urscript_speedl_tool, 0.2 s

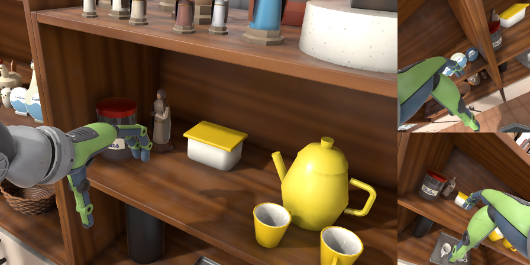R -114 328 442, 22 90 37, 48 -43 77, 118, tips 15 -27 141, 23 108 144, 6 108 144. L -440 285 588, 0 100 0, -52 0 -86, 118, tips 15 27 141, 23 -110 144, 6 -110 144. Camera 408, 3 46 89, 100 -6 0

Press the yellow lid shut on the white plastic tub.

speedl(in_tool([0.005, -0.033, -0.016, 0.00, 0.00, 0.00]), a=5) # right
rq_move(1) # right
set_thumb([0.000, 0.000, 0.000]) # right
set_index([0.000, 0.000, 0.000]) # right
set_middle([0.000, 0.000, 0.000]) # right
speedl(in_tool([0.000, 0.001, 0.000, 0.00, 0.00, 0.00]), a=5) # left
rq_move(0) # left
set_thumb([0.000, 0.000, 0.000]) # left
set_index([0.000, 0.000, 0.000]) # left
set_middle([0.000, 0.000, 0.000]) # left
